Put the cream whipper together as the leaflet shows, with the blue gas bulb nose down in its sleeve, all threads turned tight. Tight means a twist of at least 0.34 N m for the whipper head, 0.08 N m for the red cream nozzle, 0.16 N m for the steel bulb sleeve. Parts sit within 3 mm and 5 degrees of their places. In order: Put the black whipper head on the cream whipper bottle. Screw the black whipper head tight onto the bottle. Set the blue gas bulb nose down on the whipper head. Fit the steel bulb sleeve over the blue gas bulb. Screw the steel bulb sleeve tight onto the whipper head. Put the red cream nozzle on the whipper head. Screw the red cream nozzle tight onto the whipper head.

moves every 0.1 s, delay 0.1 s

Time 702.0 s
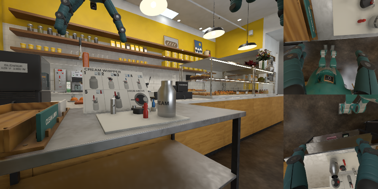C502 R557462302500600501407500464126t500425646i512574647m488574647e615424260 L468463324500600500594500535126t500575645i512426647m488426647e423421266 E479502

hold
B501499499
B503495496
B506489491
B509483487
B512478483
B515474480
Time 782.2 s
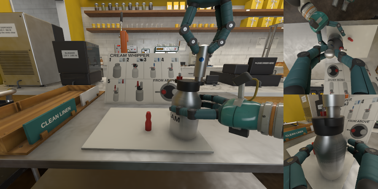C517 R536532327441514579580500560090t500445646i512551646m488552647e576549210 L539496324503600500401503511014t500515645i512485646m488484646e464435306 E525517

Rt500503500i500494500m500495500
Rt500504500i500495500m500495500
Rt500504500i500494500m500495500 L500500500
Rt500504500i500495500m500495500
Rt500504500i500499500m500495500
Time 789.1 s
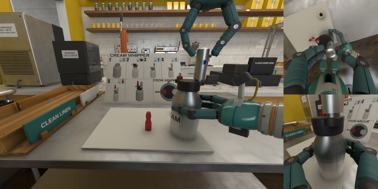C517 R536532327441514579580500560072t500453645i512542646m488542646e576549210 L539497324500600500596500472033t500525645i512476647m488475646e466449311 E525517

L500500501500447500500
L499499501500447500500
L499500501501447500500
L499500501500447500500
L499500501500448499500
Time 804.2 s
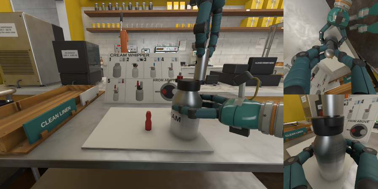C517 R536531325442514580581500559072t500453645i512542646m488542646e575548208 L538496321500600500428500431014t500515644i512484646m488483646e466453311 E525517

L499499500500529500500
L499499500500515500500
hold
L500499500
hold
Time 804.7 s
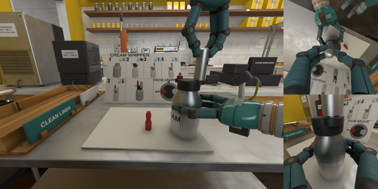C517 R536531325442514580581500559072t500453645i512542646m488542646e575548208 L538496322500600500405501469014t500515644i512484646m488483646e465454312 E525517

Lt500476488i500520492m500520492
Lt500492497i500507498m500507498
L500499500500499501500t500501500i500499500m500499500
Lt500502500i500498500m500498500
L500500500500498500500t500503500i500497500m500497500
L499500500500491500500t500503500i500496500m500497500e499496499
L500500499500481500500t500506500i500495500m500495500
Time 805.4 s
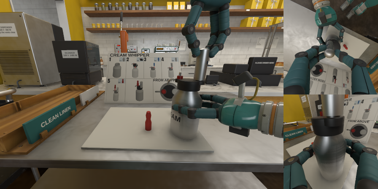C517 R536531325442514580581500559072t500453645i512542646m488542646e575548208 L538496322500600500405500468021t500518644i512481646m488480646e466454312 E525517

L500499499500466500500t500506501i500495500m500495500
L500501499500454500500m500497500
L501500500500449500500i500499500m500499500
L501500500500447499500
L501500499500447499500t500501500
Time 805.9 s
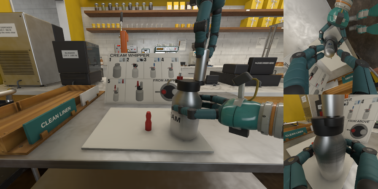C517 R536531325441514580581500559072t500453645i512542646m488542646e575548208 L538497321499600500445500416032t500525645i512475646m488475646e466452311 E525517

L501500500500447500500
L501500500500448500500
L502500500500447500500
L501500500500447500500
L501500501500447500500e499493498
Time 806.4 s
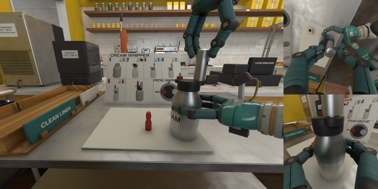C517 R536531325441514580581500559072t500453645i512542646m488542646e575548208 L539496321500600500539500408033t500525645i512476646m488475646e466450310 E525517

L500500501500447499500
L500499501501447499500
L500500501500448500500
L501500501500448500500
L501500501500447500500
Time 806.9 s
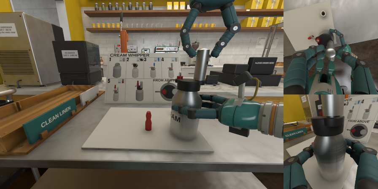C517 R536531325441514580581500559072t500453645i512542646m488542646e575548208 L539496322500600500598500481033t500526645i512476646m488475646e466447310 E525517

L500500501500447500500
L499500501500447500500
L499500501500447500500
L499500501500447500500
L499500501500447499500e498492498
